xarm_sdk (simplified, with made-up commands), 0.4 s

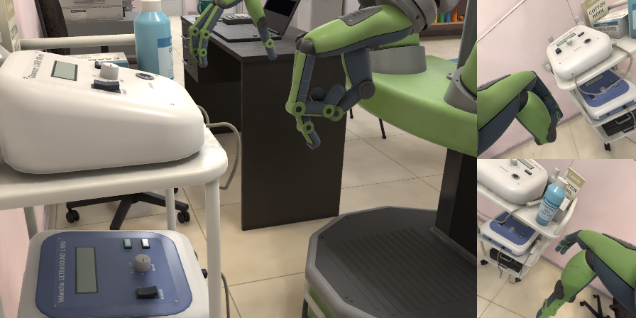R 520 10 831, 0 0 -100, 100 0 0, 118, tips 15 -28 141, 23 110 144, 6 110 144. L 572 431 825, 20 -1 -98, -98 5 -20, 0, tips 22 -48 91, 16 -41 144, 7 -34 81. Camera 826 916 1025, -29 -87 -39, -95 32 0
right.set_servo_cartesian([520.3, 9.7, 830.8, -179.8, 0.1, 90.1])
right.set_gripper_position(850)
right.move_thumb(15.1, -27.7, 140.8)
right.move_index(23.2, 110.2, 143.8)
right.move_middle(6.2, 110.4, 143.8)
left.set_servo_cartesian([571.5, 431.5, 825.3, -168.3, -0.1, -92.7])
left.set_gripper_position(0)
left.move_thumb(21.8, -47.9, 91.3)
left.move_index(15.5, -41.0, 143.6)
left.move_middle(6.5, -33.7, 81.0)

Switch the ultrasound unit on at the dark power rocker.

right.set_servo_cartesian([520.4, 9.6, 830.6, -179.9, 0.0, 90.1])
left.set_servo_cartesian([574.9, 426.3, 814.9, -165.8, -0.2, -93.2])
left.move_thumb(22.6, -48.7, 91.8)
left.move_index(15.5, -41.0, 143.5)
left.move_middle(6.5, -33.2, 81.1)
